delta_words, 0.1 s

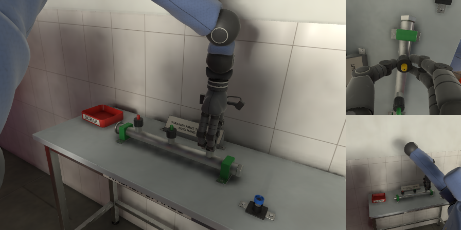R 138 389 697, 0 100 -1, -49 -1 -87, 25, tips 0 -25 176, 15 23 178, -15 23 178. Base. Camera 1293, 1 40 92, 100 -4 0

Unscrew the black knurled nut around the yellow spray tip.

R left 1 up 1 away 1 ccw 25 close 15t500511496i500490497m500493497
